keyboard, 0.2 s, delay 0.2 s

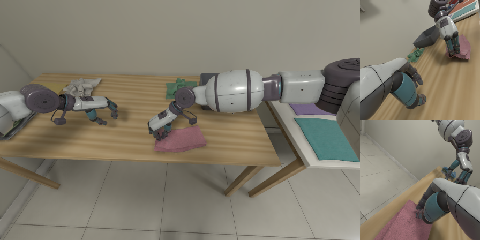R -97 555 375, -9 100 -1, -97 -9 -23, 0, tips 19 45 153, 26 63 155, 5 61 154. L -345 490 437, 6 99 13, -70 13 -70, 30, tips 21 -33 153, 30 -83 155, 6 -83 154. Base. Head 0 49. Camera 1395, 0 75 66, 100 0 0

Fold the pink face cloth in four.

R> d12 r9 w3 j2
